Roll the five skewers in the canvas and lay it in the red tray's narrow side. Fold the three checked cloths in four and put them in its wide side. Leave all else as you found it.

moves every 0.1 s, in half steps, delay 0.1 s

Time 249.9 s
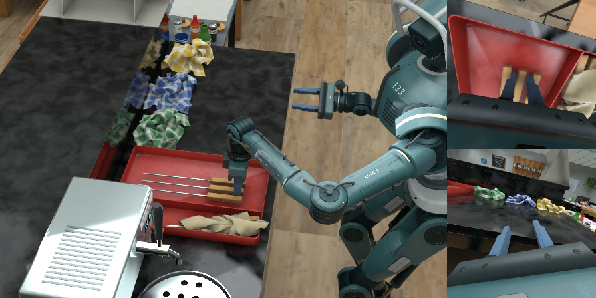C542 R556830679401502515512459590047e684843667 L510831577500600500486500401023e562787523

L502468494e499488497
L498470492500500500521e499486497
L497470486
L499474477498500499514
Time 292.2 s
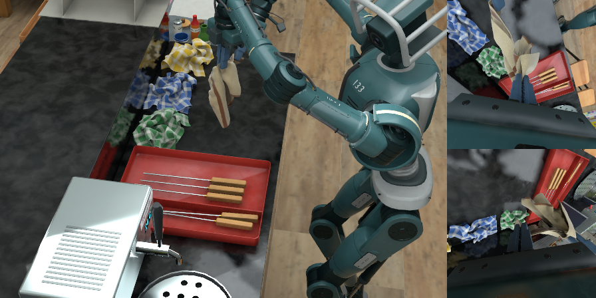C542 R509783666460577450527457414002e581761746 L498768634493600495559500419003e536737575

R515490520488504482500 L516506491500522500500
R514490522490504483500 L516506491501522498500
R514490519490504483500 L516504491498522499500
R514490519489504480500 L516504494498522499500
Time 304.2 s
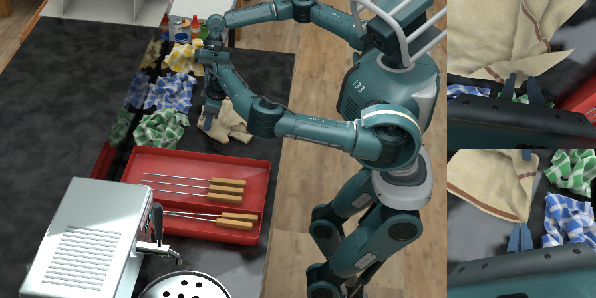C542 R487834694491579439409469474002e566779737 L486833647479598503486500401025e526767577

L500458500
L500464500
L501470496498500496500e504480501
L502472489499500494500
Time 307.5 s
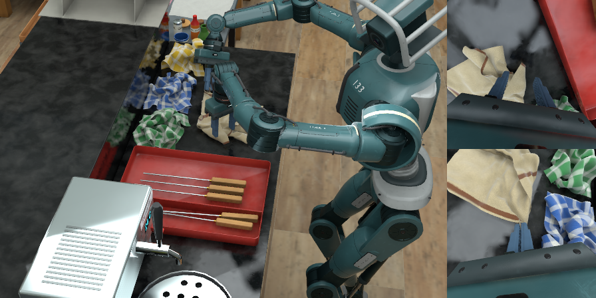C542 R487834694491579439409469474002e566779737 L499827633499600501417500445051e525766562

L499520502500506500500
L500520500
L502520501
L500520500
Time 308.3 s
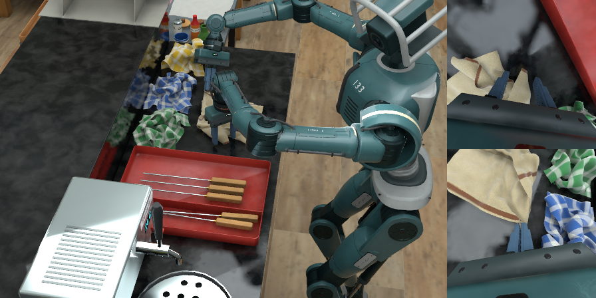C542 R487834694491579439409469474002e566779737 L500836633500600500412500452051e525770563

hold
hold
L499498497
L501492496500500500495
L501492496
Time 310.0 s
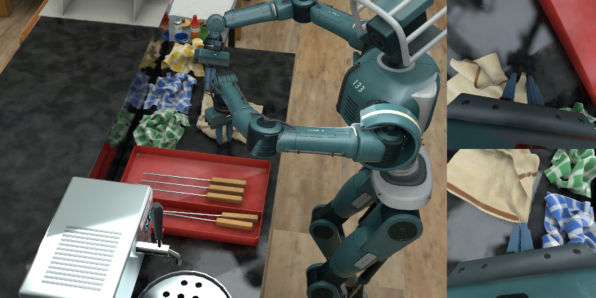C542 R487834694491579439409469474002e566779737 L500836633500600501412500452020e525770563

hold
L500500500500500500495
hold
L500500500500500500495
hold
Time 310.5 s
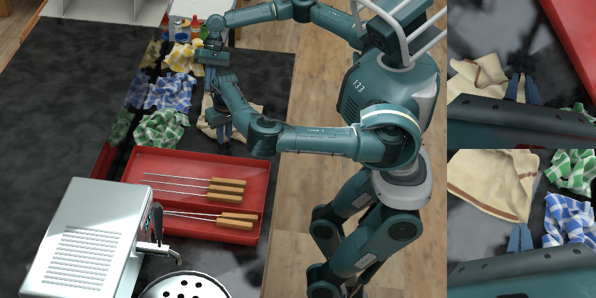C542 R487834694491579439409469474002e566779737 L500836633500600501412500452015e525770562

hold
hold
L500500500500500500497
hold
hold
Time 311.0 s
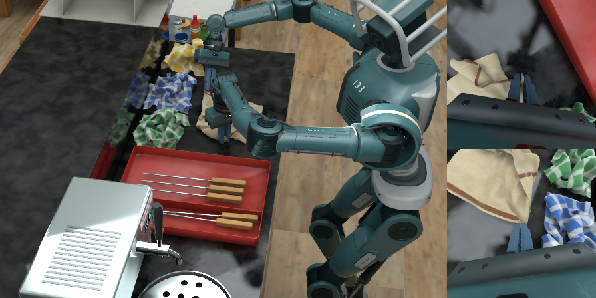C542 R487834694491579439409469474002e566779737 L500836633500600501412500452008e525770562

hold
L500500500500500500497
hold
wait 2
R507482500 L501482496502502501500
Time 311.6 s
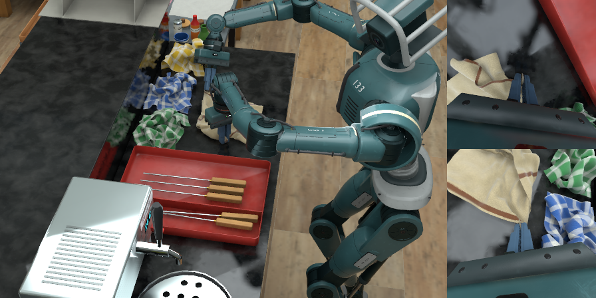C542 R487834694491579439409469474002e566779737 L500836633500600501412500452006e525770562

R516464498499502497500 L500462490504504501504
R519454496 L501452488506506499500
R521456495499502497500 L502452489507506497500
R521458497499502497500 L501456491506506499500
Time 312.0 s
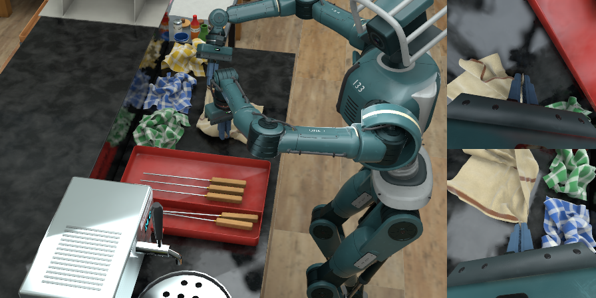C542 R490827693491579439408470475002e568776740 L500829631500600503411502455006e525767559

R524456497499502497500 L504454491507506500500
R524456497499502497500e523472513 L507454490507506500500
R525458495499502497500e521476512 L504456491506506499500
R525458495499502497500e521484512 L506458492506506499500e507478483
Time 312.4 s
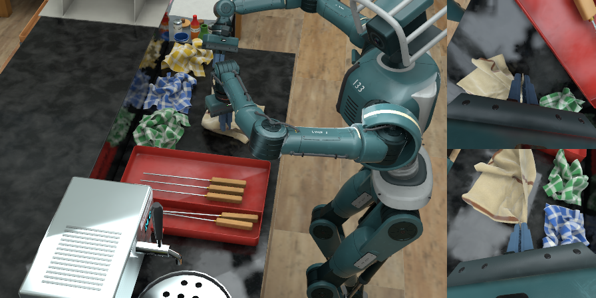C542 R495818693491579439407472477002e573771743 L501819629500600509409504459006e526764554

R525458495499502497500e525484512 L506456492506504499500
R527456496498502499500 L508456491506504499500
R528460495499502497500 L508458491506506499500
R528460495499502497500 L507458493506506499500
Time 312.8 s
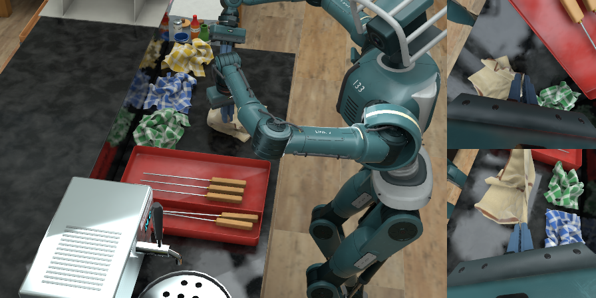C542 R500809692491579439406473478002e578767746 L502809627502599513407506463006e528760550

R528458495499502497500 L507460493506506499500
R529458496 L510458492507506500500
R532460495499502497500 L513460492507504500500
R532460495 L517460492506504499500
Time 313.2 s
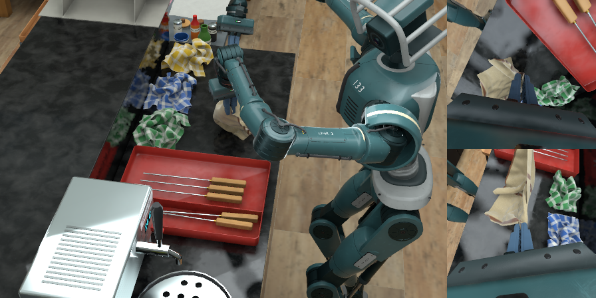C542 R506799691491579439405474480002e582765748 L504800625502598518406508468006e529757547

R533460494498502499500 L519458494506504499500e510480485
R535460495499502497500 L520460492506504499500
R535460495499502497500 L523460491504504501500
R536460493499502497500 L527460492504506501500
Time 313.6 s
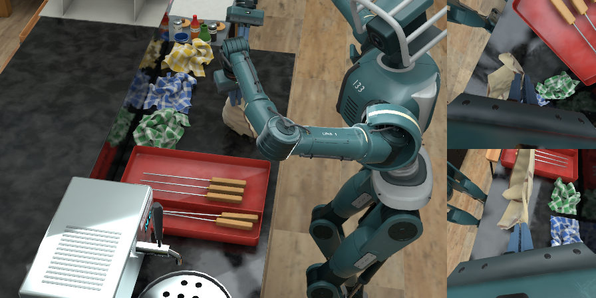C542 R514791690491579439405475482002e588763750 L508791624503597522405510471006e531754543

R538462494 L530460491506506499500
R538460494501502498500e527486506 L531462490506504499500
R539460493499504497500 L533462491507504500500
R542462492 L536462490507504500500
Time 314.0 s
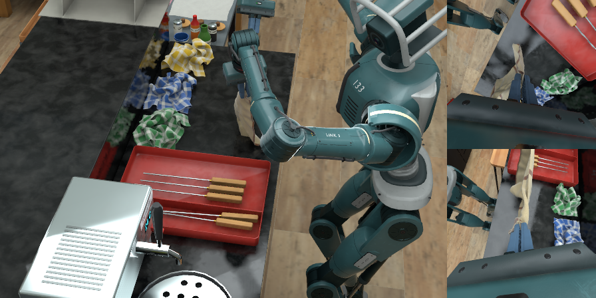C542 R522782689491579439404477483002e593761751 L514782622504596526404511475006e534751539

R543462493 L537462491506504499500
R545462494499502497500 L537462491504504501500
R543462493 L540462491504504501500
R544462492499502497500 L543462490506504499500e516482484
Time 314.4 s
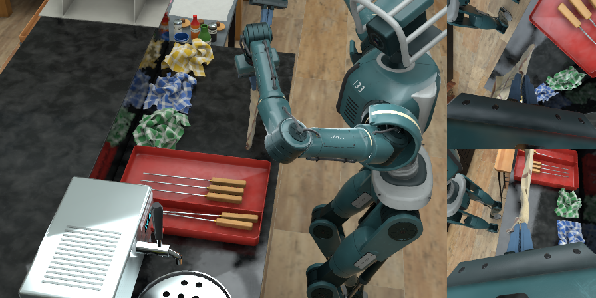C542 R532773687491579439404478486002e598760753 L522773620504595531403511479006e536749536

R543464493 L540466491506504499500
R527478496 L523478494
R508492498
hold
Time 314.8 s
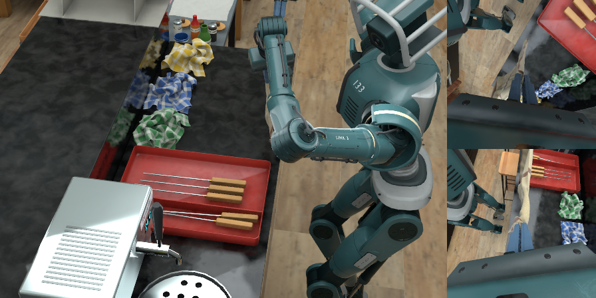C542 R540766686491579439403479487002e602759753 L530766618505594534402512481006e539746533

L499502502
hold
hold
hold
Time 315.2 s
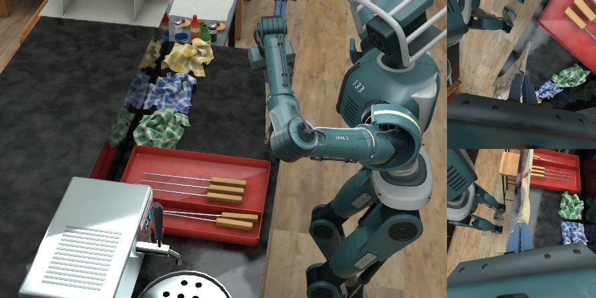C542 R540766686491579439403479486002e602759753 L530766619505594534402512481006e539746533

hold
hold
hold
hold
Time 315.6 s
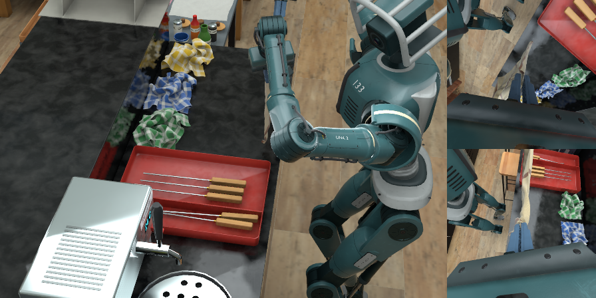C542 R540766686491579439403479486002e602759753 L530766619505594534402512481006e539746533

hold
R525500495 L524500492
R551502493 L549500485
R559502492 L557500481
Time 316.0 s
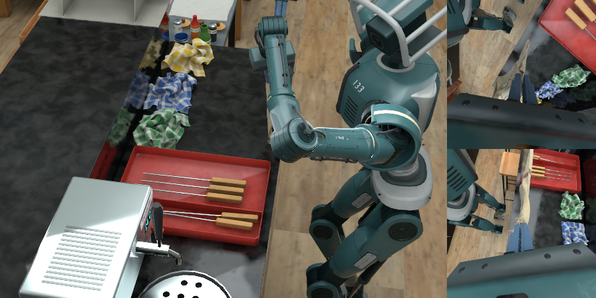C542 R542766686492579439403479486002e603759754 L532766618505594534402512481006e539746532

R554502491 L553502483
R546504493 L545504484
R541504494 L541504486e514494483
R537504496 L535506488e513494485
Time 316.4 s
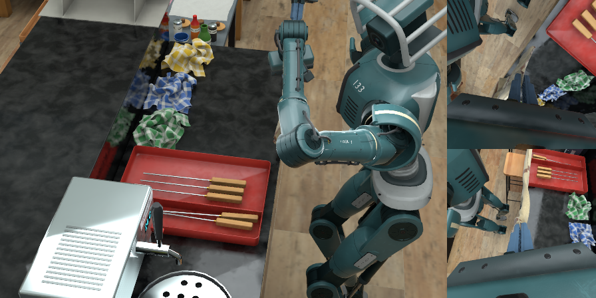C542 R554767684491579439403479487002e610763756 L544767615505594534402512481006e542746528

R529506496 L528506490e509498487
R518506498 L519506494
R512508501 L511508495
R506518502 L505518496
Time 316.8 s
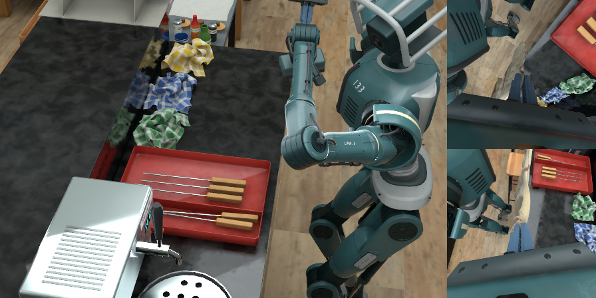C542 R560768683491579439403479487002e614765756 L550768613505594534402512481006e544745525

R502530501 L501530498
R499542502 L499542497
R498550503 L498548499
R499546502 L498546499
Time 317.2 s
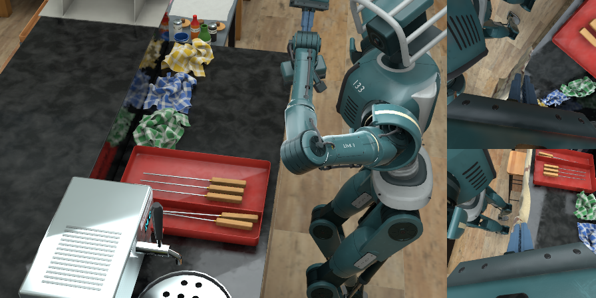C542 R561774683491579439403479486002e617768757 L551774613505594534402512481006e544748524

R496540502 L497540498
R489530505 L488530499
R478520507 L479520503
R466512508 L463512504
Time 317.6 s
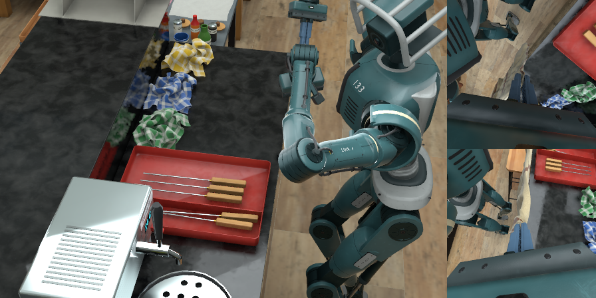C542 R560783683491578439403479486002e620771757 L550783613505594534402512481006e543752522

R452510511 L452510506e494506505
R442510511 L441510508
R436510512e462474496 L436508509
R438510513e462480496 L438512509500500500500
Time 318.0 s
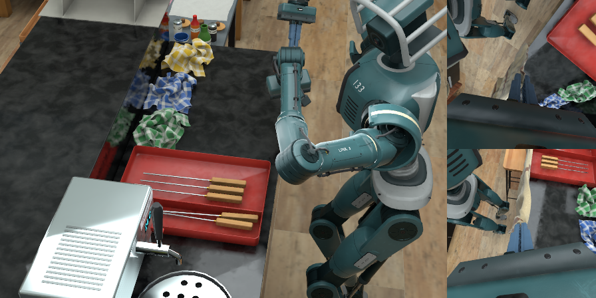C542 R551785684492578439403479486002e614769757 L541785614505594534402512481006e541754524

R442512511502502501500e465486495 L441512508
R449518511 L447516507
R452522511 L452522506
R454528510 L455528506
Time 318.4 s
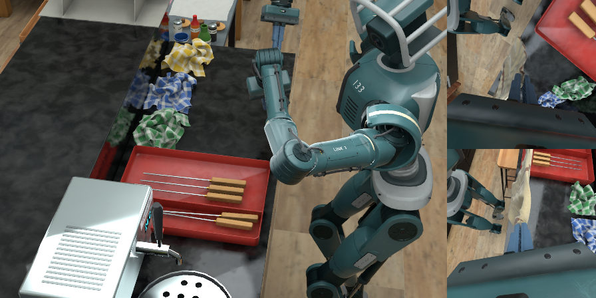C542 R539788686491579439403479487002e607766756 L529788616506594534402512482006e538757526

R454532510 L455532506
R454536510 L455536506
R457540510 L455538506
R457542510 L455540506e492514509
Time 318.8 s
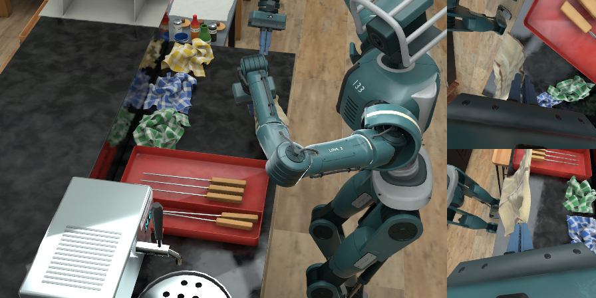C542 R530793687491578439403479487002e600765754 L520794617505594534402512482006e536761528

R457542510 L457542507
R457544510 L458544505
R457544510 L458544505
R457542510 L458540505
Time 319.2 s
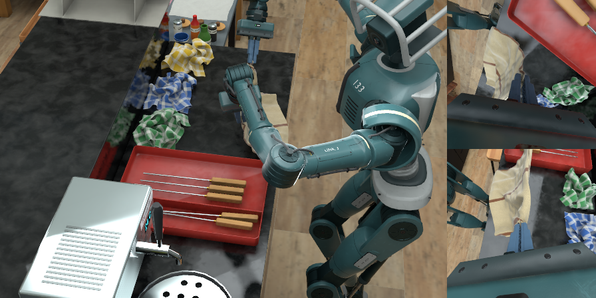C542 R520804689491578439403479487002e594767753 L510804619506594534403512481006e534765531

R457540510 L458540505
R457540510 L456540504
R457538510 L456538504
R457538510e467502485 L455538506
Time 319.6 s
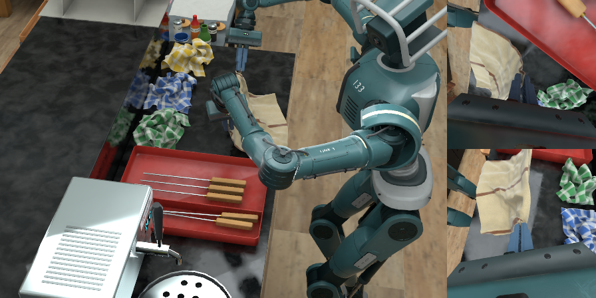C542 R511812690491578439403479486002e587769750 L501812620506594534403513481006e531769534

R457540510 L455538506e492514519
R454540510 L455538506e490510525
R456540508 L455538506499500502500
R457536510 L456538504
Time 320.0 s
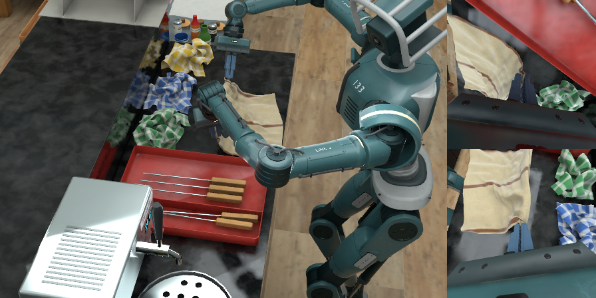C542 R502820691491578439403479487002e579770747 L492820621506594534403513481006e529772539

R460532509 L459534504
R466530508 L464530502
R470528509 L469528503
R474524506 L472524503
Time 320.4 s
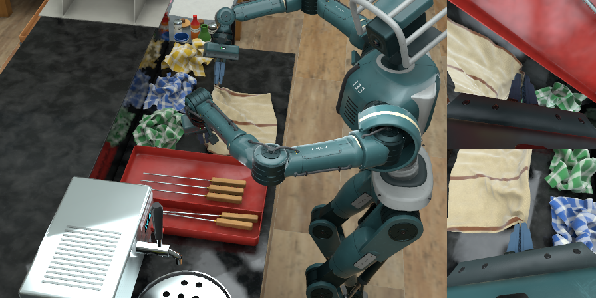C542 R494827692491578439403479487002e572774742 L484827623506594534402512482006e527776545

R477522506 L474522502
R477520506 L476518500
R479516505 L477516501
R483514503 L480516501
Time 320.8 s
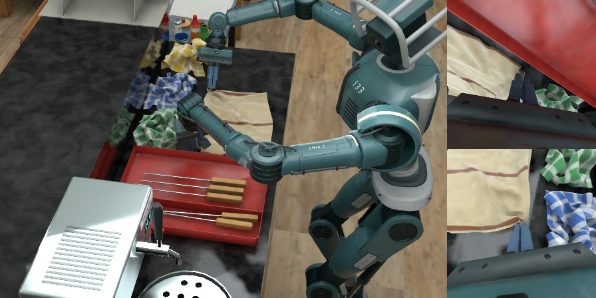C542 R489832693491578439403479487002e567777738 L479832623506594534402513482006e526779549

R487510505 L484514499
R492506504 L489508498
hold
hold
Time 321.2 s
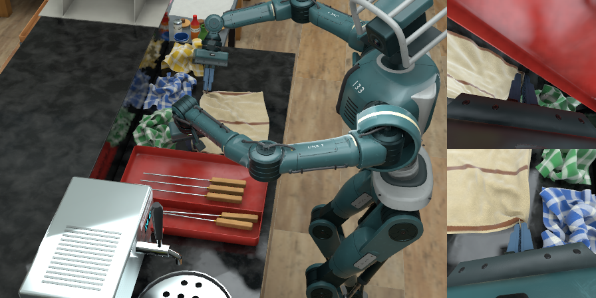C542 R486834694491578439403479487002e564778736 L476834624506594534402512482006e526780552

hold
R510474500502498504500 L508474496499500504500
R519448496503496509500e528466524 L519448494500500507500e504470466
R525436495504494512500 L523436491502500508500
R522438496502494511500 L520438492503500507500
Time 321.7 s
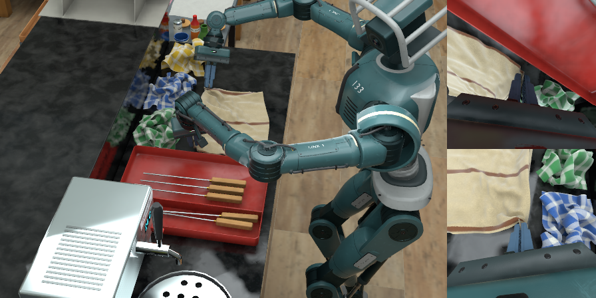C542 R487829693489579439404475485002e567775739 L478829623503594534402509482006e526777549

R517438497502494511500 L514442493501500506500
R514436497502494511500 L512440493500500507500e507462483
R513436499502494511500 L512438493500500507500
R510438500502494511500 L508440496501500506500
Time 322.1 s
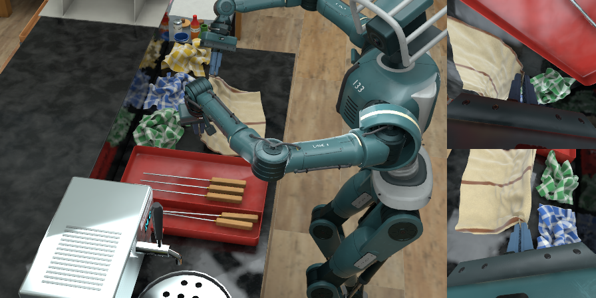C542 R491817692486579440407468481002e573770743 L481817622498594535402505482006e528770544

R506440499504494512500 L504442498501500506500
R502438501504494512500e511472502 L501440498500500507500
R499436502504494512500 L497436498502500508500
R494432501504494512500 L493432500502500508500
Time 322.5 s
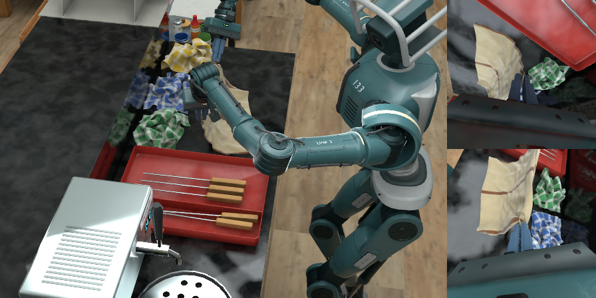C542 R492804692481578440411460476002e576765744 L482804622493593536402500482006e529764542

R489430502505494513500 L487430501502500508500
R485424504504494515500 L482424502500500510500
R479422505504494515500 L479424503500500510500e506460519
R478424504505492513500e483466479 L477424501500498510500e507458522
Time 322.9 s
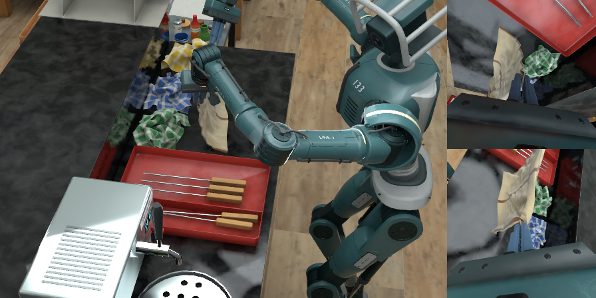C542 R490786692475577441418451470002e575760743 L480787622487592537402493482006e530758544

R478430504505492513500e484466477 L476428503502500508500e505464525
R477434506504494515500 L476434503502500508500
R477442506504494515500 L476442503500500510500
R478452504505494513500 L478452504500500510500
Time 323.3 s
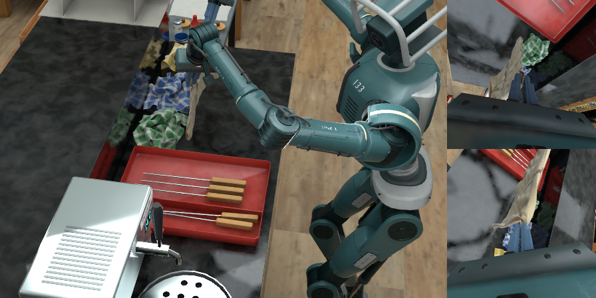C542 R485770693470576442426444464002e572753738 L475771623481591538403487482006e531750550

R481466504504494515500 L482464502502498511500
R485478504505494513500 L484476502503498509500
R489490502503496509500 L487488501501500506500
R492496502 L490498500
